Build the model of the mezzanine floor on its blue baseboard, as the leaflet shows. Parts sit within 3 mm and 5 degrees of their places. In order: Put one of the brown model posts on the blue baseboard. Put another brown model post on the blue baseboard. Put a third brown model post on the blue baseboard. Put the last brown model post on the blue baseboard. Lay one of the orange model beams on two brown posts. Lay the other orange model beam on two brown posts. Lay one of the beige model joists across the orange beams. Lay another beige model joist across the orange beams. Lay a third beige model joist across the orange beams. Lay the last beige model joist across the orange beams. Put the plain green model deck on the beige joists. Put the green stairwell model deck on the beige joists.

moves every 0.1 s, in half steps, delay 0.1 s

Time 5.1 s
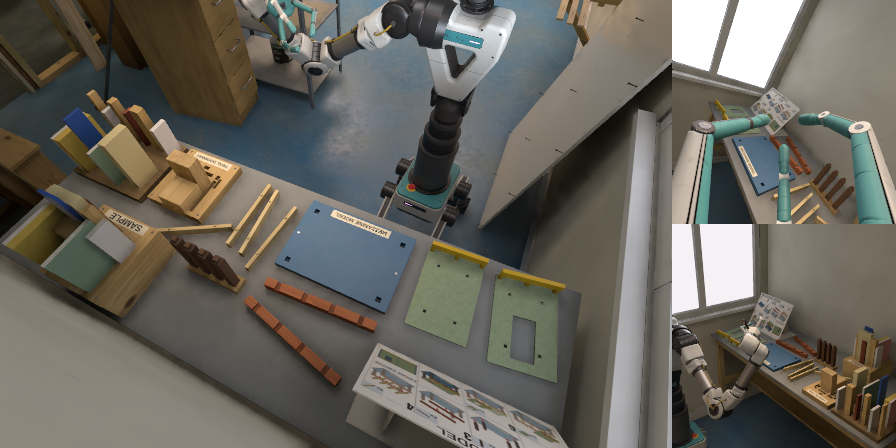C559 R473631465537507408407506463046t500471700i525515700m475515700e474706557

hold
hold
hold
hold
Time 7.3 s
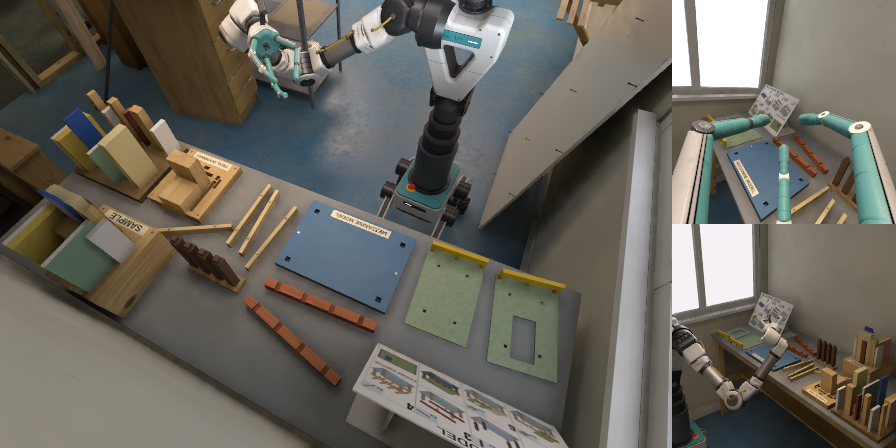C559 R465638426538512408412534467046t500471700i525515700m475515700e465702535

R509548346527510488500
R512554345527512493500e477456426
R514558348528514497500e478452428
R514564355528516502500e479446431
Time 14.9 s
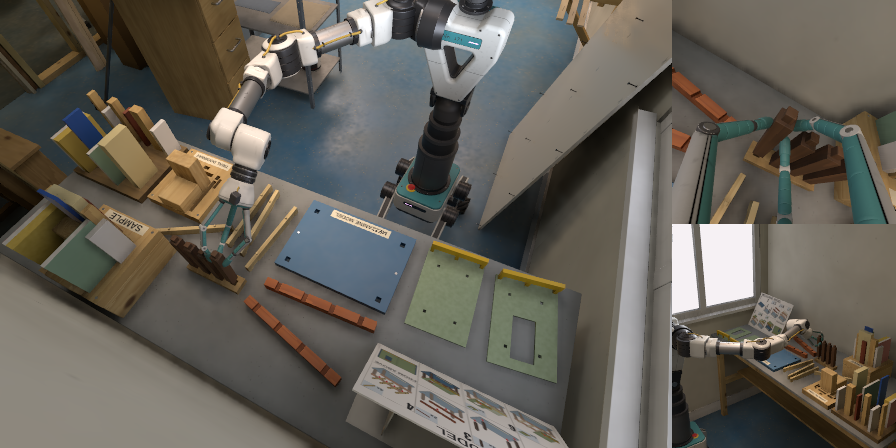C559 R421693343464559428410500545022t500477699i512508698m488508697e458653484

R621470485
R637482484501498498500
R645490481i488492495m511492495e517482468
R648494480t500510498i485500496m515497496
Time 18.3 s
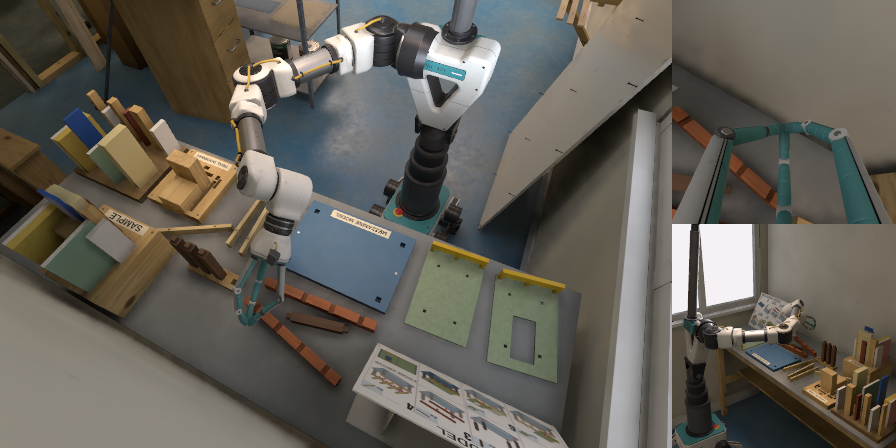C559 R446688303465560428410500543000t500495699i505503700m495503700e445647441

R508454502509514495500t500487500i510506499m490506499
R513452501515524491500t500477500i519511500m481511500
R523462508521530488500t500478501i519511501m481511501
R533478515525534485500t500489500
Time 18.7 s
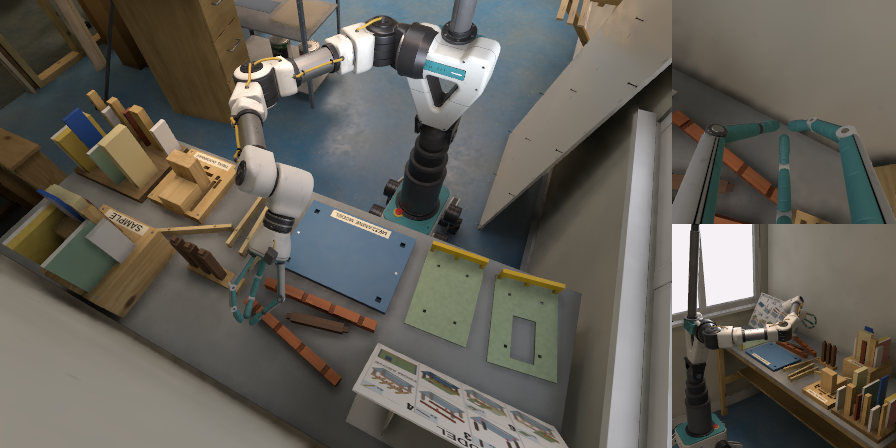C559 R447683303462564434414500550033t500476699i519512700m481512699e449642435

R536496518525536483500
R535510520524538482500m499500500
R534520518523540480500t500501500i500499500
R530526516523540480500
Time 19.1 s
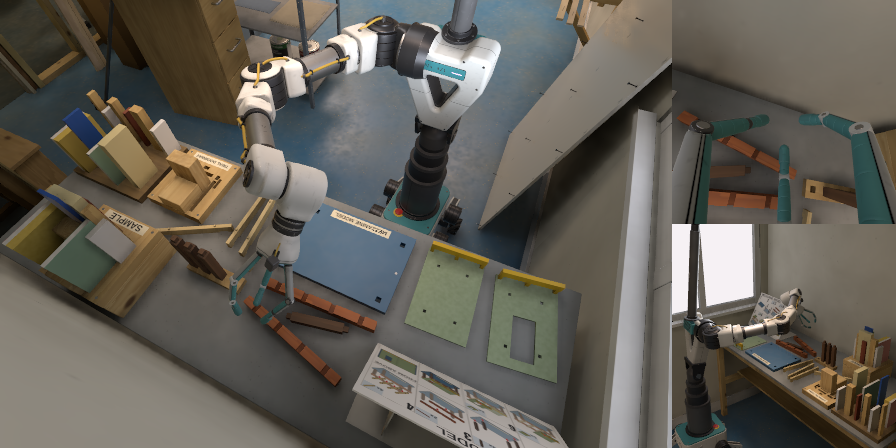C559 R451683307457576451425501566047t500470699i526515700m474515700e457638426

R528528515521538479500
R526528514520538476500
R525530513518538475500
R523530513516538474500
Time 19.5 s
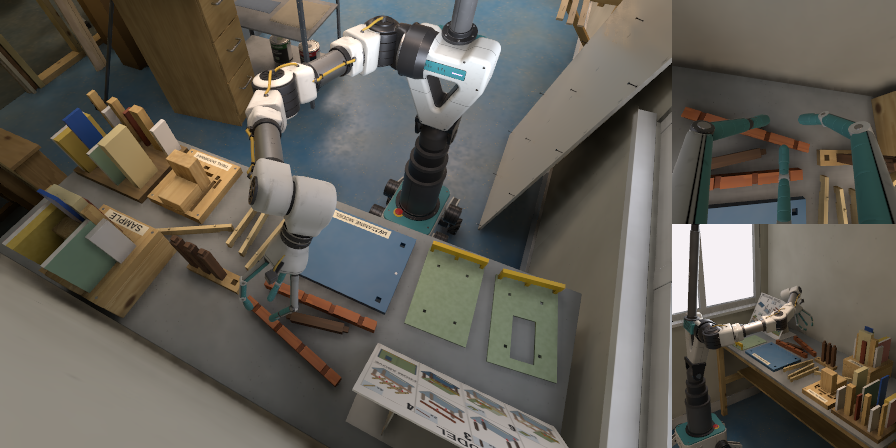C559 R455689310459586469441501581046t500471699i526515700m474515700e465638418

R521532512516538474500
R519530511514538474500
R519532511512540473500
R519532511511538472500
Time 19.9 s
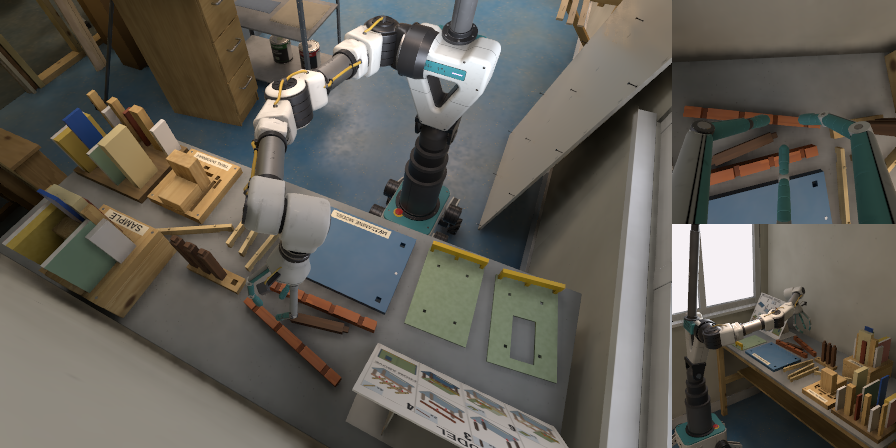C559 R459695313468593485459501591046t500471699i526515700m474515700e473639412

R517534512509538471500
R517536512507538470500
R515538511505538469500
R515538511504538471500
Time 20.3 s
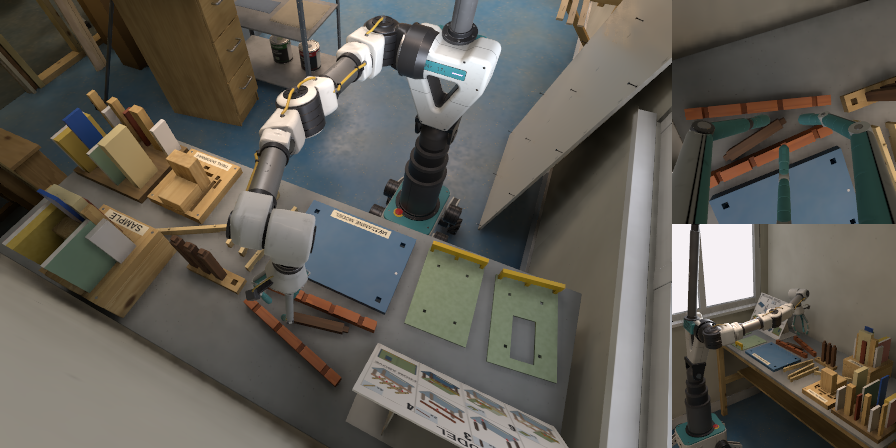C559 R462701315481598495480501598046t500471699i526515700m474515700e478642408

R515540511503538470500
R514542513501538470500
R512546512499540469500
R510546511498538471500
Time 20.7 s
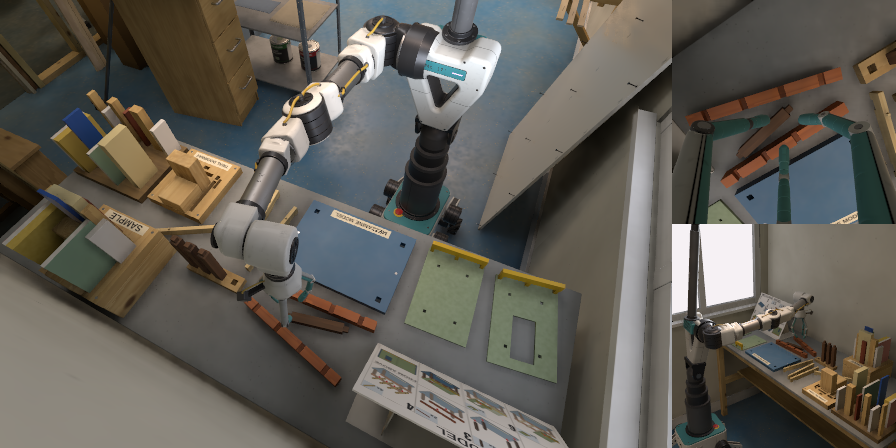C559 R465708317497600498501502600046t500471699i526515700m474515700e480645407

R509546509497536472500
R510544507496532476500
R509544504496524480500
R510542502
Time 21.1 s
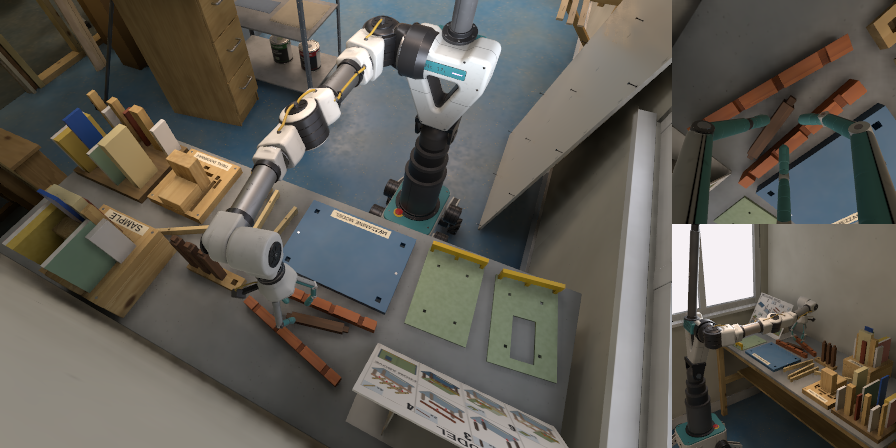C559 R467715317512599496521502598046t500471699i526515700m474515700e476652409

R507530503
hold
hold
hold
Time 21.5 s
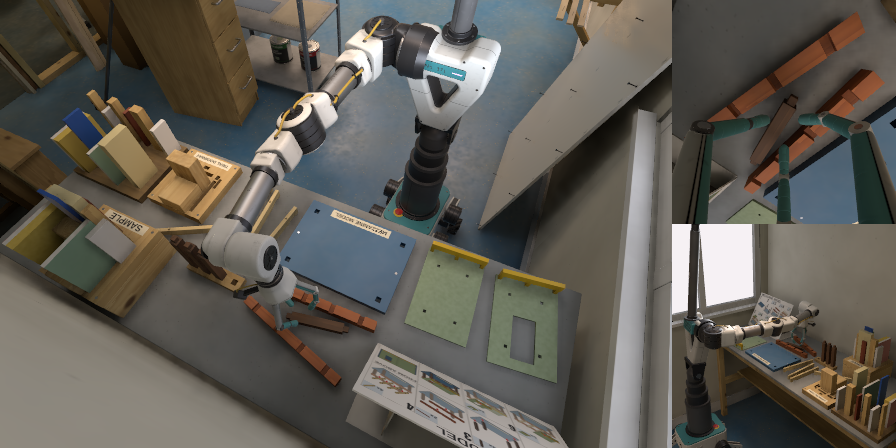C559 R468720317515599494525502597046t500471699i526515700m474515700e475654409

hold
hold
hold
R505498504
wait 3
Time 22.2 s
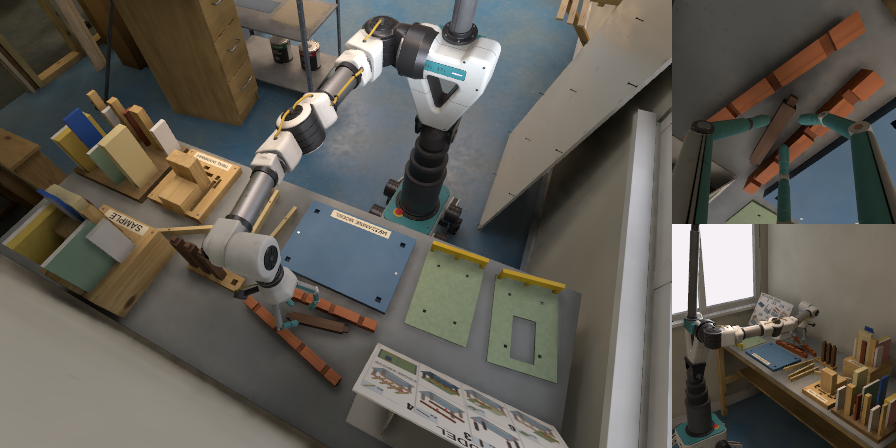C559 R468720317515599494525502597046t500471699i526515700m474515700e475655410

R505512504501500498500
R505528502
R508542502
R509546500501500498500
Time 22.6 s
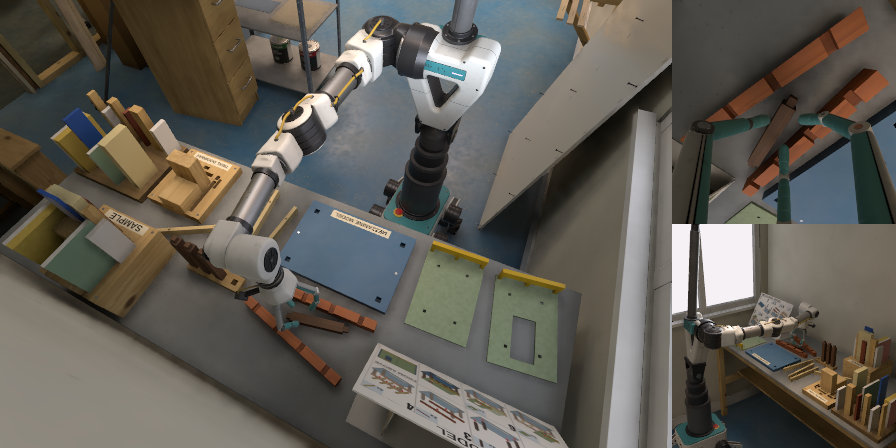C559 R468724317516599495525501597046t500471699i526515700m474515700e475656409

R511542501
R510536502
R507522503
hold
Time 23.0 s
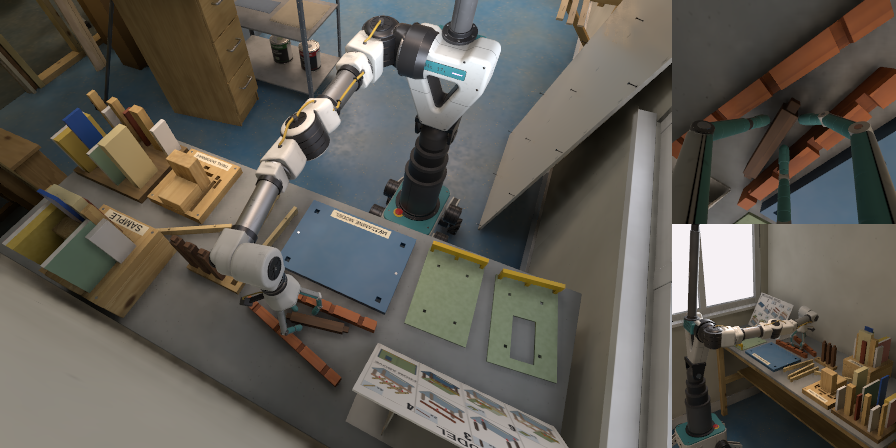C559 R469731317517598495525500597046t500471699i526515700m474515700e477659409

hold
Rt500502500i497498500m503498500
Rt500505500i495497500m505497500
Ri495497500
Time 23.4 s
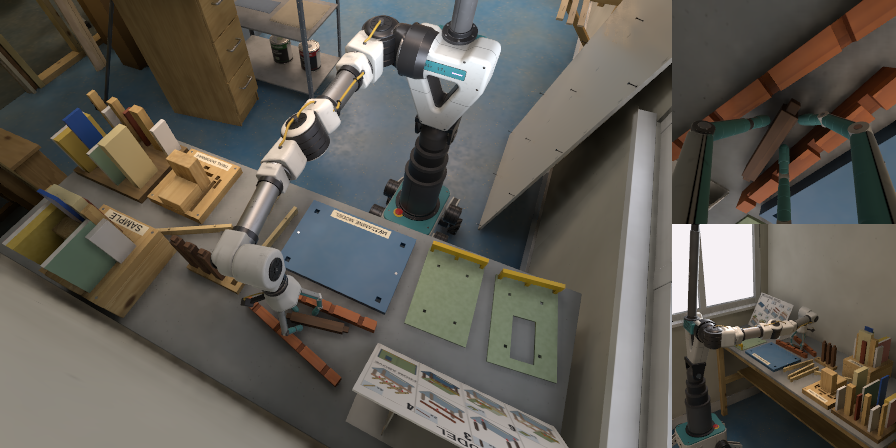C559 R469731317517598495525501597040t500474699i523513700m477513700e477659409

Rt500505500i495497500m505497500
Rt500505500i495497500m505497500
Rt500499500i499500500m505497500
Rt500499500m505497500
